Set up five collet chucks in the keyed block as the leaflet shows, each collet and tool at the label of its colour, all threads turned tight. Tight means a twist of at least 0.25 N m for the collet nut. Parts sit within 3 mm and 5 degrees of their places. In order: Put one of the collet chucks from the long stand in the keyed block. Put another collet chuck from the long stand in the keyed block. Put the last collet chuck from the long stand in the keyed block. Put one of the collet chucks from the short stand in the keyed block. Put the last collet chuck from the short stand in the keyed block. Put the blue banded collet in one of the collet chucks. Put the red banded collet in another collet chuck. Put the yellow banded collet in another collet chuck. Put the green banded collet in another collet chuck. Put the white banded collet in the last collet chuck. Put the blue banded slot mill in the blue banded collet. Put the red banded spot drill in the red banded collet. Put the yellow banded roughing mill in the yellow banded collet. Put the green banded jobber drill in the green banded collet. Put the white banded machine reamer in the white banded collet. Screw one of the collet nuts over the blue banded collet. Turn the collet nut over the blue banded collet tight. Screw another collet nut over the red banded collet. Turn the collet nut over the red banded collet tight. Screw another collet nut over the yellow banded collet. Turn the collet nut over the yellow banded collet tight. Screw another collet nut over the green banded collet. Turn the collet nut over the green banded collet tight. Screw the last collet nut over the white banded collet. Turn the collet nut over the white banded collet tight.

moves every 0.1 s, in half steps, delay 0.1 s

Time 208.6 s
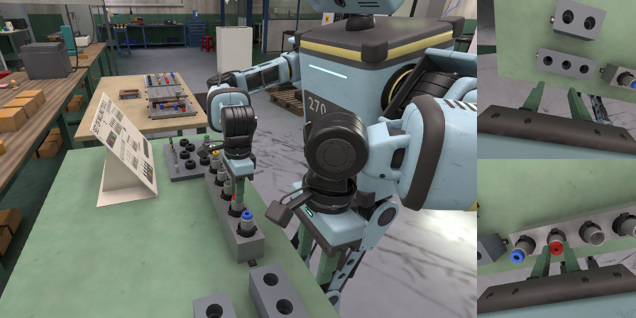C529 R499614405500600499467501594025e486563483 L528593332500600500469500595046e603535313

hold
hold
R500500500500500500515
hold
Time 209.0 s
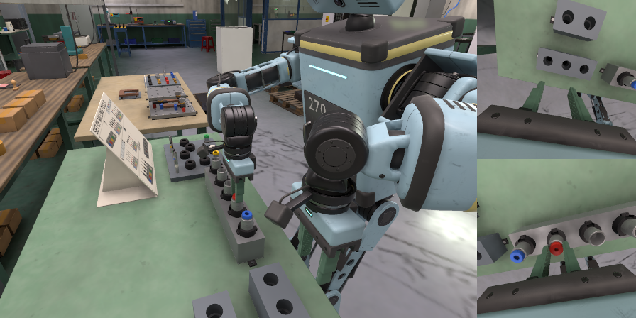C529 R499614405500600499467501594025e486563483 L528593332500600500469500595046e603535313

hold
hold
R500494500
R500482500
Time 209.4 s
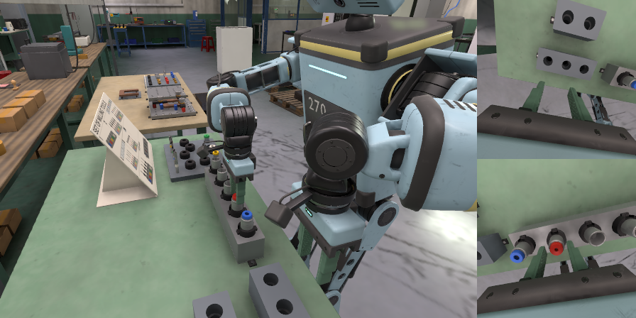C529 R499614405500600499467501594040e486563483 L528593332500600500469500595046e603535313

R495470512500500500503
R490468543
R484476572
R479490593
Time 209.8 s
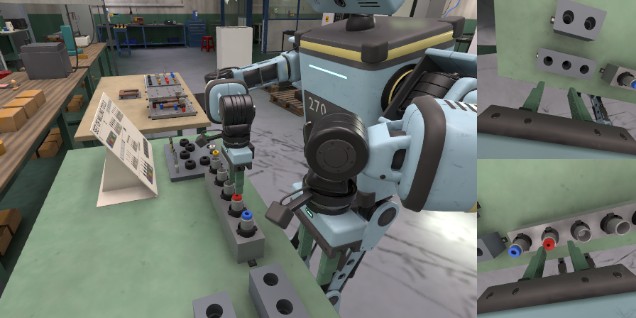C529 R498608409499600499467501594043e484560487 L528593331500600500469500595046e603535313

R477502601
R477508604
R477508604
R477508604
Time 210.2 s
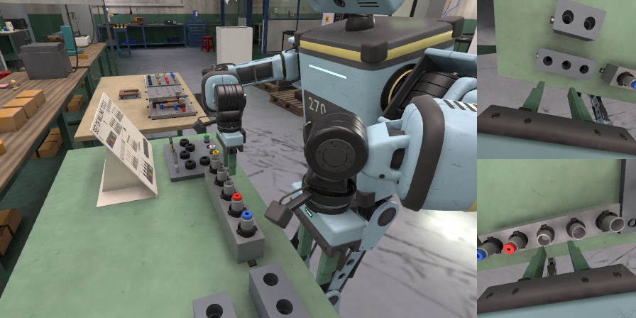C529 R492608434499600498467501594043e479560508 L528593332500600500469500595046e603535313

R477508604
R478508603
R478508603
R477508604
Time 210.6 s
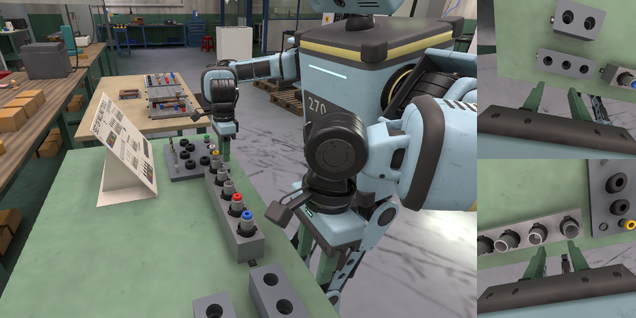C529 R487610457499600498467501594043e481560532 L528593332500600500469500595046e603535313

R477512604
R477520601
R478528598
R479538595
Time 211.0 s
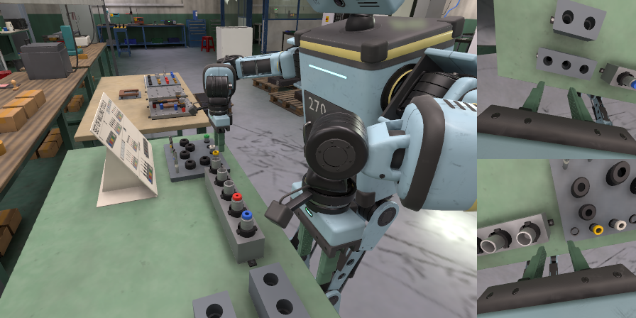C529 R481613479499600498467501594043e489559555 L528593332500600500469500595046e603535313

R481544592
R481546587
R485544573
R490536550
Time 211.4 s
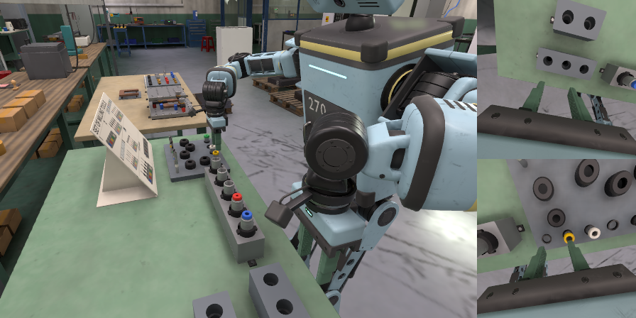C529 R477623499499600499467501594043e501559572 L528593332500600500469500595046e603535313

R493526527
R496512509
hold
hold
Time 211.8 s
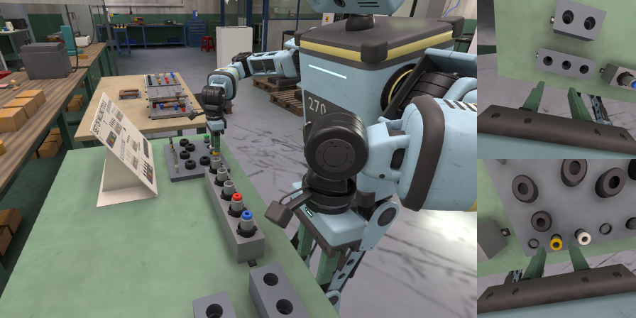C529 R475628504499600499467501594043e505559576 L528593332500600500469500595046e603535313

R502510499
R502520499500502500500
R500524500
R500520500
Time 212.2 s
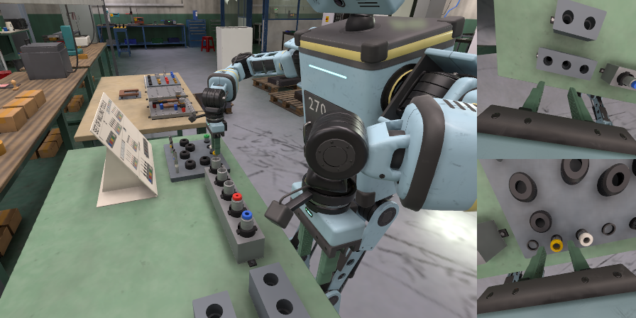C529 R476630504499600499468501595043e505560576 L528593332500600500469500595046e603535313

R500512500
hold
hold
R502500499501500502460
R502500499501500502460
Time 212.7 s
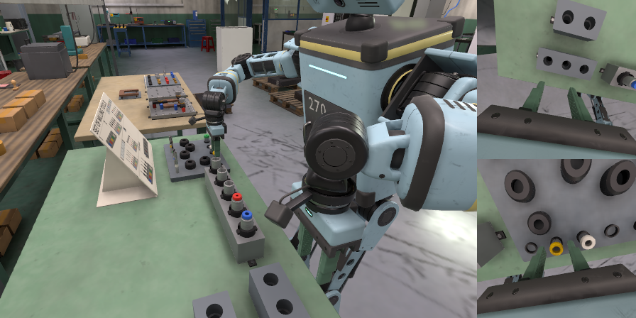C529 R476632504499600499468501595043e505561575 L528593332500600500469500595046e603535313

R500500500500500500464
hold
R498498501
R500484500
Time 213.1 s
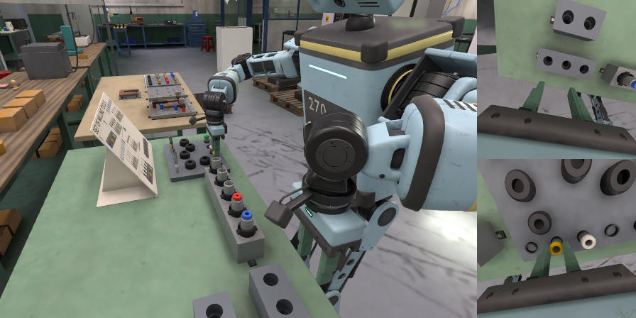C529 R476632504499600499468501595025e505561575 L528593332500600500469500595046e603535313

R501468495
R505452476
R506442455
R512442433e457492458
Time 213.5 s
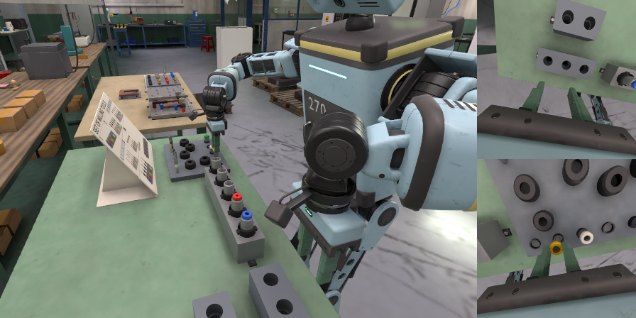C529 R476626502498600499468501595025e504559575 L528593332500600500469500595046e603535313

R514446420e448494442
R516446415e448496433
R516448415
R517454414
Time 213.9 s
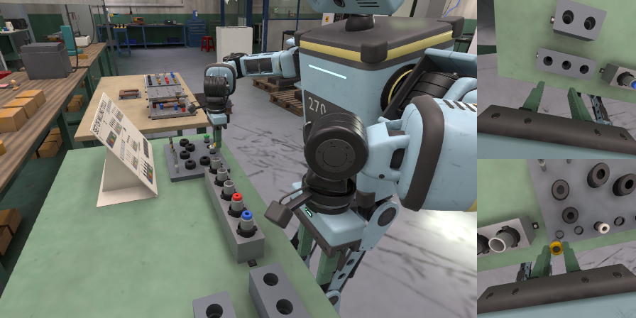C529 R479615488499600499468500595025e494558563 L528593332500600500469500595046e603535313

R519464408
R519474404
R519484404
R519492401
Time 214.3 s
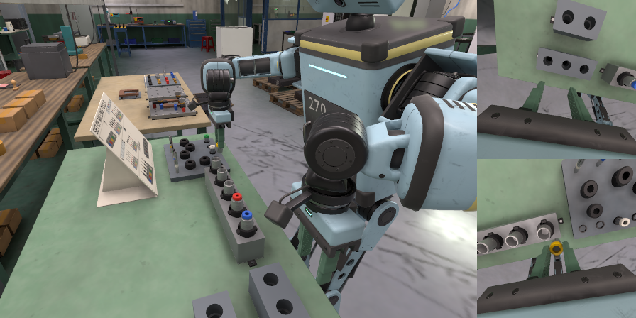C529 R484605466499600499468500595025e484558544 L528593332500600500469500595046e603535313

R519496401
R519498401
R519498401
R518500407
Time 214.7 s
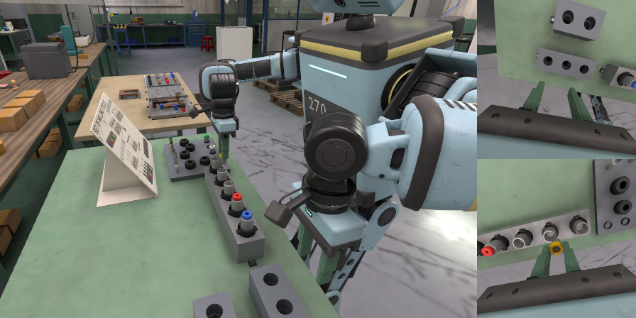C529 R488604447499600500468500595025e479559521 L528593332500600500469500595046e603535313

R517502417
R513506439
R509510463
R503508485
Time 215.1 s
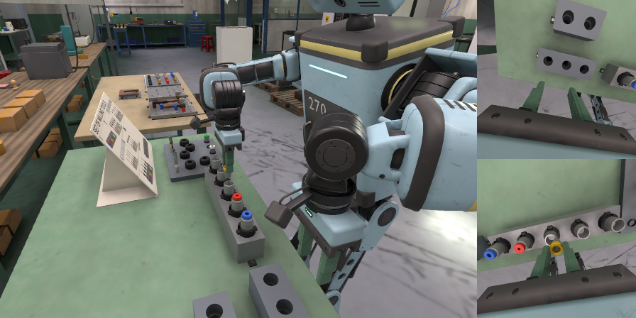C529 R492604427499600500468500595025e480559503 L528593332500600500469500595046e603535313

R500504496
hold
hold
R501512502
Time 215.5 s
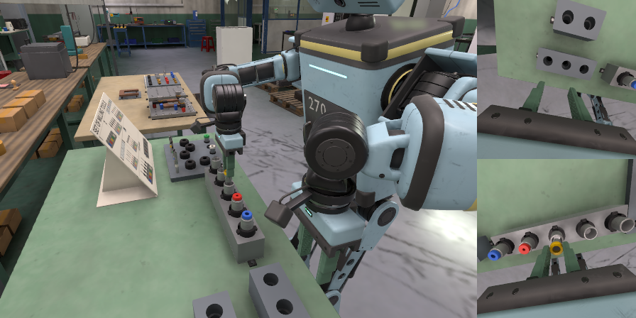C529 R493606424499600499468501595025e480560501 L528593332500600500469500595046e603535313

R502524503
R502530503501500497500
R501530502
R500526500
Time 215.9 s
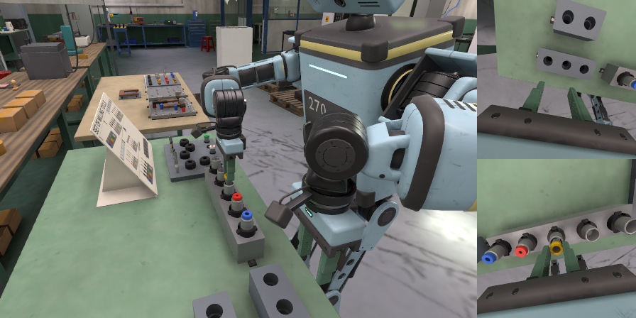C529 R493610424500600499468501595025e481562501 L528593332500600500469500595046e603535313

R500518500
R500510500500498500500
hold
hold
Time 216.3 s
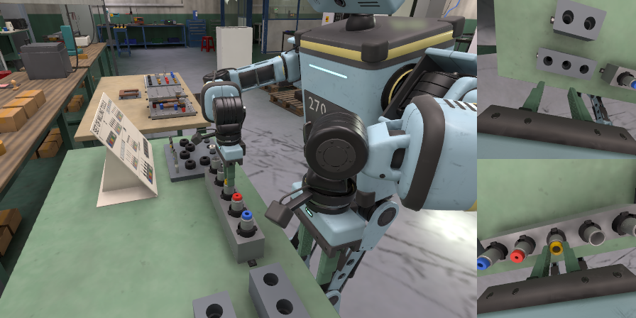C529 R493614424500600499467501594025e481564501 L528593332500600500469500595046e603535313

hold
R500500500
hold
hold
hold
R500500500500500500515
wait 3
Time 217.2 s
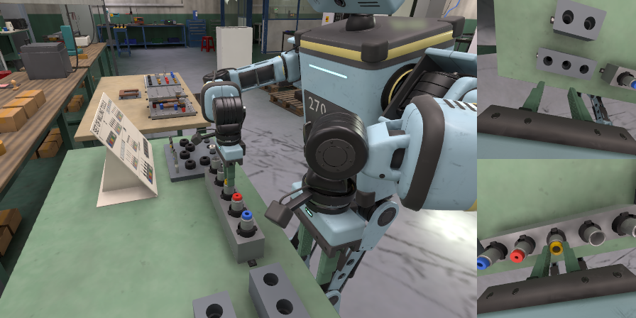C529 R493614424500600499467501594025e481564501 L528593332500600500469500595046e603535313

hold
hold
R500494500
R500482500
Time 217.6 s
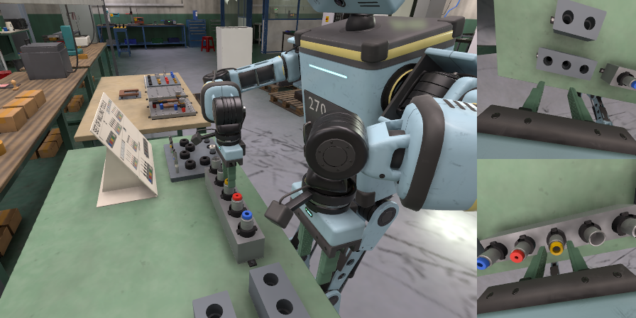C529 R493614424500600499467501594040e481564501 L528593332500600500469500595046e603535313

R498470513500500500503
R490468543
R481476571
R476494590
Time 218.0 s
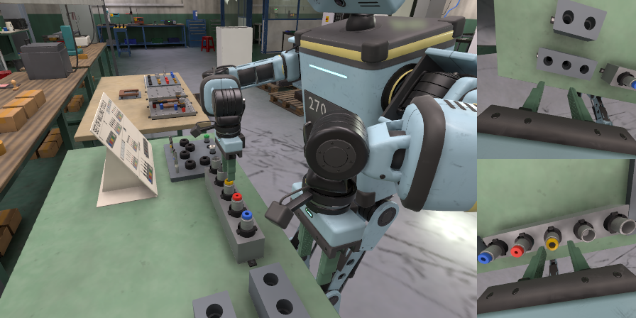C529 R492608428500600499467501594043e480561505 L528593331500600500469500595046e603535313

R476506599
R477508601
R475508600
R475510600
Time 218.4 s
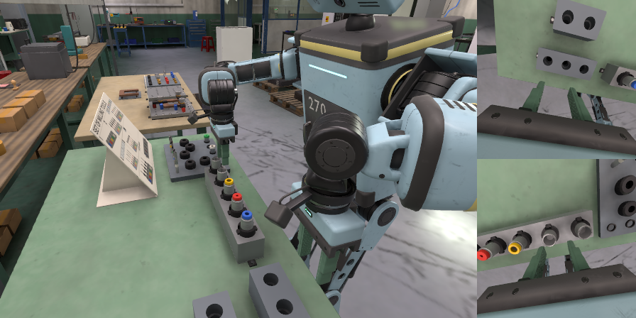C529 R487608446500600499467501594043e480561527 L528593332500600500469500595046e603535313

R476510602
R476510602
R476512602
R476514602
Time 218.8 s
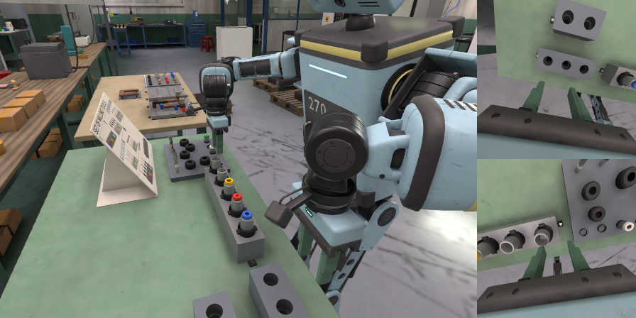C529 R480610471500600499467501594043e486560550 L528593332500600500469500595046e603535313

R476516599
R476518599
R475520600
R475520600
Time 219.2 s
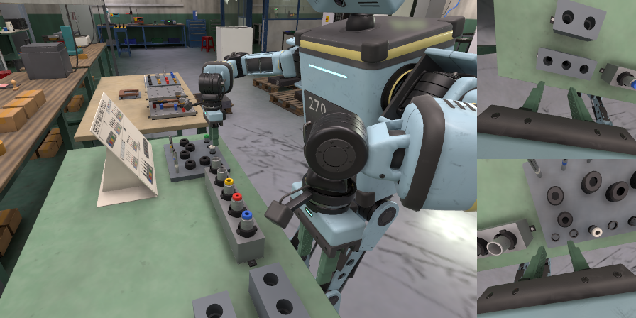C529 R475614494500600499467501594043e498557569 L528593332500600500469500595046e603535313

R476522599
R476520599
R475520600
R475520600
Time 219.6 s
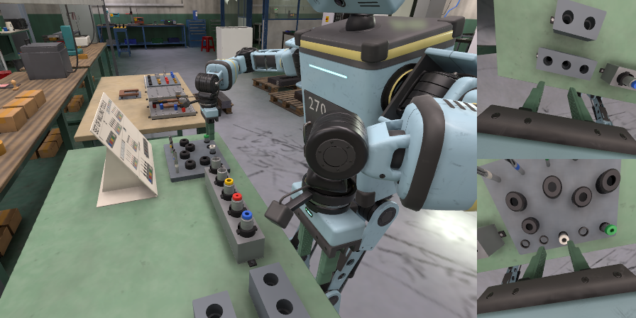C529 R470618513500600499467501594043e511554581 L528593332500600500469500595046e603535313

R477520596
R479520593
R481522580
R485522555
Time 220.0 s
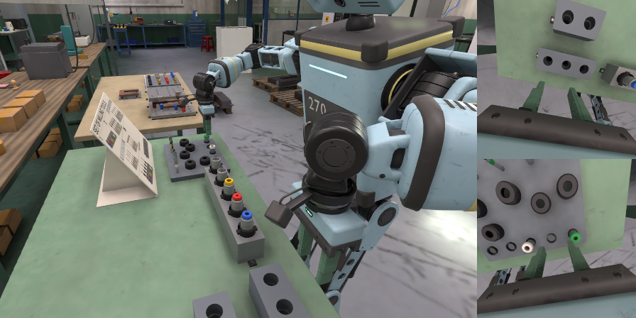C529 R464623535500600499467501594043e520551588 L528593332500600500469500595046e603535313

R492518530
R498508513
hold
R500500500
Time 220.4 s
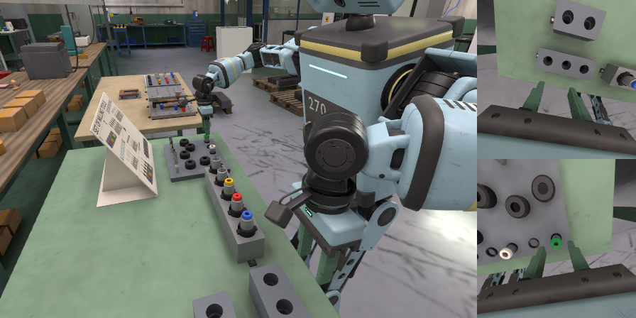C529 R461627545500600499467501594043e522550589 L528593332500600500469500595046e603535313

hold
R500504500
R501516497
R501524497
R500526500
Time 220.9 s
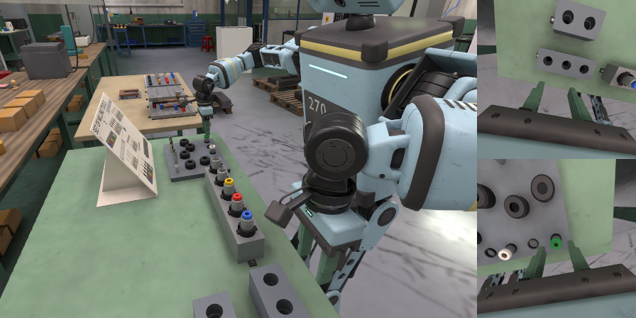C529 R461628545500600499467500594043e522550589 L528593332500600500469500595046e603535313

R498520501499500503500
R500510500
hold
hold
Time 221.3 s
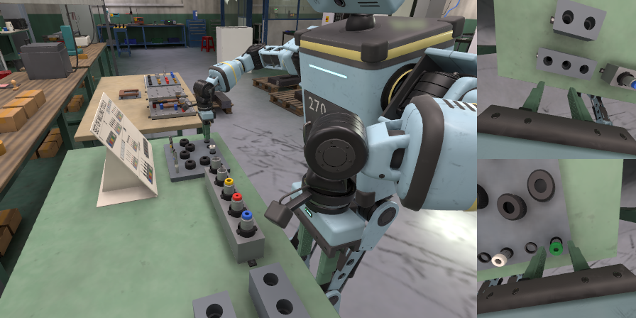C529 R461633545499600499467501594043e521551589 L528593332500600500469500595046e603535313

R500500500500500500460
R500500500500500500460
R500500500500502500461
hold
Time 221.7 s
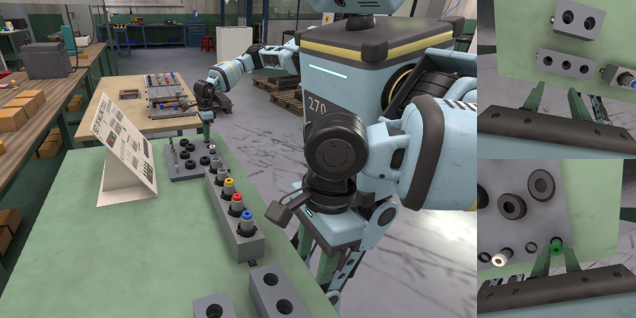C529 R461633545499600499467500594025e522551589 L528593332500600500469500595046e603535313

hold
hold
R499494498
R499478498
R504462486
